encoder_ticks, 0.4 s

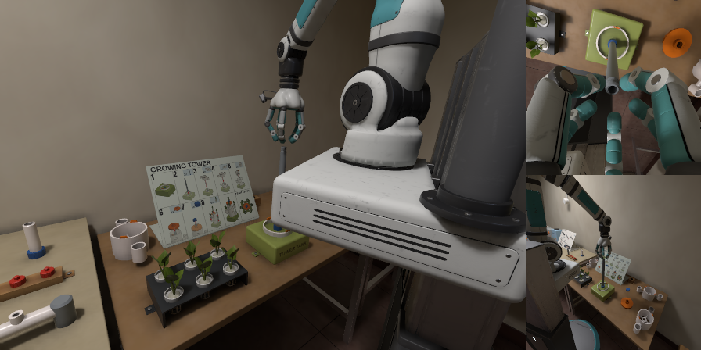R joints 36 -6 134 0 51 114, 343 -203 1144, 1 -1 -100, -87 -50 -1, 39, tips 0 -28 147, 25 -10 147, 17 21 147, -15 23 147, -27 -8 146. Torso joints 792. Base. Camera 15 499 1254, 47 -83 -30, -86 -51 5
2455,1981,3572,2049,2630,3350,39,0,-28,147,25,-10,147,17,21,147,-15,23,147,-27,-8,146,792,0,0,2048

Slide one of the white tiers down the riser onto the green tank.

2456,1939,3531,2051,2720,3348,61,0,-39,146,36,-12,146,23,31,146,-23,31,147,-37,-12,146,792,0,0,2048
